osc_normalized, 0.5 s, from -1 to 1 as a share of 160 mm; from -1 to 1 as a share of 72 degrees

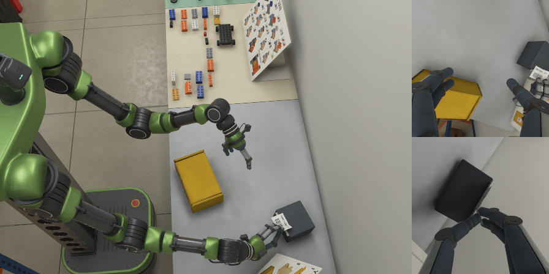R 811 -260 897, 83 54 -14, -22 55 81, 0, tips 0 -6 144, 12 5 146, -12 6 146. L 686 15 976, 14 -22 -97, 59 -76 26, 95, tips 0 56 145, 12 -55 146, -12 -55 147. Base. Camera 544 -686 2419, 1 49 -87, 100 -7 -3

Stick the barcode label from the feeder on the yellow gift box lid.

[-0.007, 0.003, 0.013, 0.005, 0.000, -0.001, 1.00, 0.000, -0.009, 0.010, 0.000, 0.000, 0.000, 0.000, -0.007, -0.002, -0.004, 0.001, 0.003, 0.000, 0.000, 0.000, -0.50, 0.000, 0.000, 0.000, 0.000, 0.000, 0.000, 0.000, 0.000, 0.000, -0.002, 0.000, 0.000]
